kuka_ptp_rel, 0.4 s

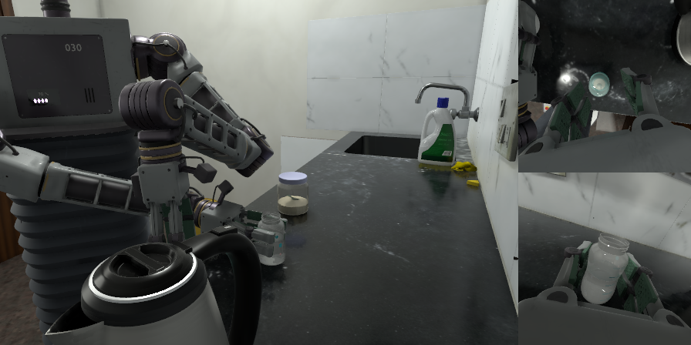R joints 61 -16 -112 68 -33 -48 -67, 489 404 54, 69 72 -12, 72 -69 -1, 52. L joints 35 32 -33 107 43 -115 -68, 551 214 99, 6 5 -100, 95 -30 4, 63. Torso joints 359. Camera 1088 192 377, -91 29 -29, 31 95 -3

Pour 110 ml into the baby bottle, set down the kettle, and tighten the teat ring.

R: PTP_REL {A1 0.11, A2 0.06, A3 0.07, A4 0.20, A5 0.15, A6 -0.05, A7 -0.15}
R: GRIP(42.0)
L: PTP_REL {A1 0.61, A2 0.98, A3 -0.64, A4 -0.55, A5 3.96, A6 0.09, A7 3.43}
SET_torso({t1 -1.2})
